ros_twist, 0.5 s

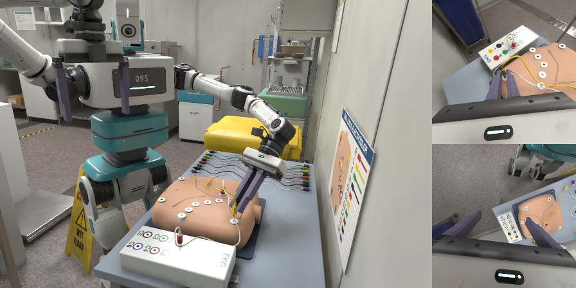R 370 -239 373, 0 0 -100, 0 100 0, 128. L 614 19 122, 1 -69 -72, -100 -1 0, 14. Base. Camera 1048 -482 538, -68 65 -34, 68 73 3

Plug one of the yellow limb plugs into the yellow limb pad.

right_twist: {linear: {x: 0.000, y: 0.000, z: 0.000}, angular: {x: 0.00, y: 0.00, z: 0.00}}
right_gripper: {position: 0.128}
left_twist: {linear: {x: 0.000, y: 0.002, z: -0.038}, angular: {x: 0.00, y: 0.00, z: 0.00}}
left_gripper: {position: 0.000}
cmd_vel: {linear: {x: 0.000, y: 0.000}, angular: {z: 0.000}}
